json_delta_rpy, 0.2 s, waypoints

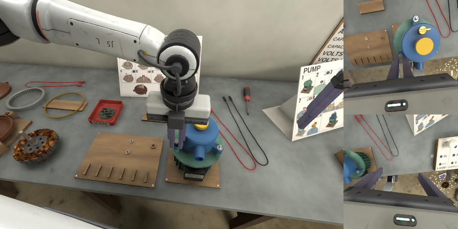R 441 -287 278, 0 0 -100, -11 -99 0, 128. L 374 68 184, 0 0 -100, 15 -99 0, 12. Base. Head 15 48. Camera 146 20 560, 65 17 -74, 26 -97 0

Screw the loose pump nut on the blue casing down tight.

{"right": {"position": {"x": 0.1, "y": 0.0, "z": 0.0}}, "left": {"position": {"x": -0.3, "y": 1.0, "z": 0.0}, "rotation": {"roll": 0.0, "pitch": 0.0, "yaw": -6.5}, "grip": 0.00}, "head": {"pan": 0.1, "tilt": -0.1}}
